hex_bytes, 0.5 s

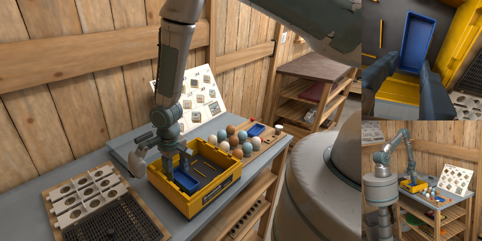R -57 528 547, -1 100 0, -75 -1 -66, 49. Base. Camera 1420, -2 49 87, 100 5 0

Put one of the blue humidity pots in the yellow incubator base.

8088158628297FD81D85B800800800
